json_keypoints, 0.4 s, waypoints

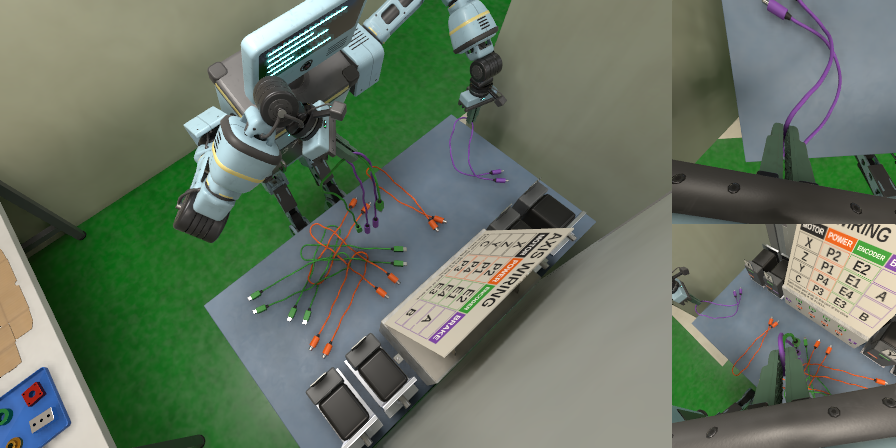R 434 -81 546, 40 47 -79, 77 -64 0, 6. L 385 510 155, 9 -3 -100, -28 -96 1, 5. Base. Camera 807 -381 1198, -37 23 -90, 64 76 -7
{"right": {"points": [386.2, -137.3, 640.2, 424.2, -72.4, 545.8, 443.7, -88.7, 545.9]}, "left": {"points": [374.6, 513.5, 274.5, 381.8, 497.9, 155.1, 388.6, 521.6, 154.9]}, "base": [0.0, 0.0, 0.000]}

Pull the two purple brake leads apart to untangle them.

{"right": {"points": [386.0, -137.0, 640.8, 426.1, -73.9, 546.4, 441.6, -86.9, 546.4]}, "left": {"points": [328.2, 505.3, 215.4, 326.9, 494.7, 95.5, 332.2, 514.0, 95.4]}}
